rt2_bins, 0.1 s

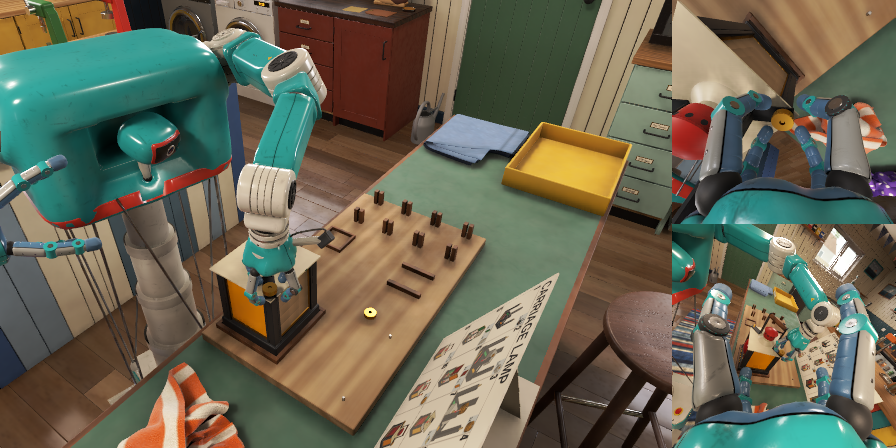R 416 -214 1273, -4 100 -7, 97 2 -26, 126, tips 0 -73 123, 72 0 123, 0 72 123, -72 0 123. L 518 17 1057, -13 5 -99, 96 24 -11, 42, tips 0 28 123, 27 0 123, 0 -28 123, -28 0 123. Camera 1014 -299 1628, -59 54 -60, 67 74 2

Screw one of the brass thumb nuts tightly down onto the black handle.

0 128 128 128 128 128 128 0 128 128 128 128 128 128 128 128 128 128 128 128 127 128 127 128 128 128 172 128 128 128 128 128 128 128 128 128 128 128 128
